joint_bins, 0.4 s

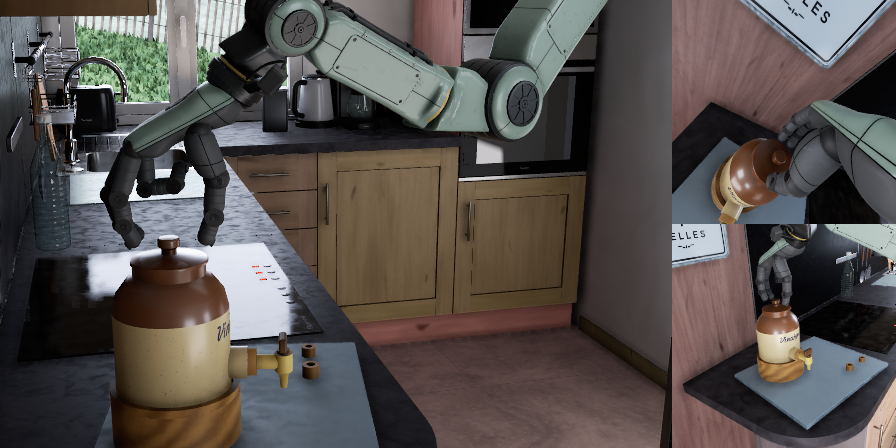R joints -40 37 78 -20 -83 30, 666 417 255, 2 0 -100, 99 11 2, 59, tips 19 18 149, 31 95 150, 8 95 150, -13 48 80. Torso joints 735. Camera 440 1354 514, 5 -97 -26, -100 -5 0

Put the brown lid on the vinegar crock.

122 120 160 125 104 125 165 128 125 128 128 132 128 128 131 128 128 128 128 128
